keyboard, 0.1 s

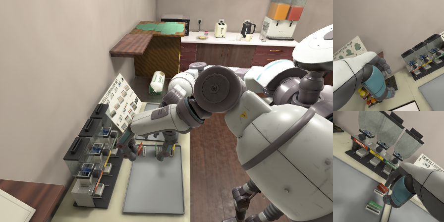R -80 712 750, -1 100 0, -100 -1 3, 27, tips 22 34 153, 33 82 154, 9 82 155. L -47 375 326, -16 99 0, 99 16 -3, 50, tips 21 -23 153, 34 -93 154, 9 -93 154. Base. Camera 867, 0 59 81, 100 -1 0

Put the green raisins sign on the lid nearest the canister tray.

R> d5 f17 w1
